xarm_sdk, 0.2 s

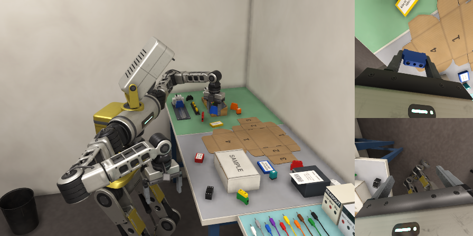R 310 -301 175, 0 0 -100, -67 -74 0, 110. L 289 466 157, 0 0 -100, 97 -24 0, 55. Base. Camera 692 -1081 896, -34 83 -44, 93 36 -4
right.set_servo_cartesian([310.3, -301.2, 175.1, -179.9, 0.0, -42.4])
right.set_gripper_position(850)
left.set_servo_cartesian([288.9, 465.9, 156.6, 179.9, 0.2, 76.0])
left.set_gripper_position(422)
base.move(0.0, 0.0, 0.0)

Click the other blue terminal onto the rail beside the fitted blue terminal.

right.set_servo_cartesian([310.5, -301.2, 175.1, -179.9, 0.0, -42.4])
left.set_servo_cartesian([248.8, 515.8, 156.6, 179.9, 0.2, 82.5])
left.set_gripper_position(345)
